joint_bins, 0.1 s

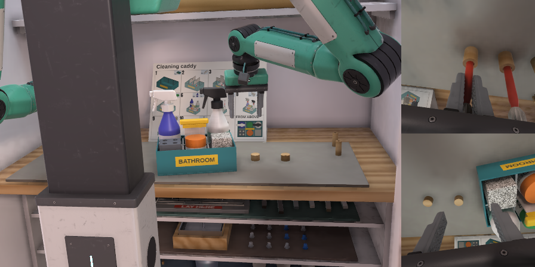R joints -2 39 -33 125 22 -85 35, 398 -230 982, 26 5 -96, -17 99 0, 64. L joints 1 16 -19 96 8 -67 17, 535 229 880, 43 -3 -90, 6 100 0, 11. Torso joints 908. Base. Camera -858 -316 1287, 95 16 -28, 15 -99 -5

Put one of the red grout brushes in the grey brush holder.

128 128 128 128 128 128 128 149 129 129 129 138 130 118 128 20 128 128 128 128
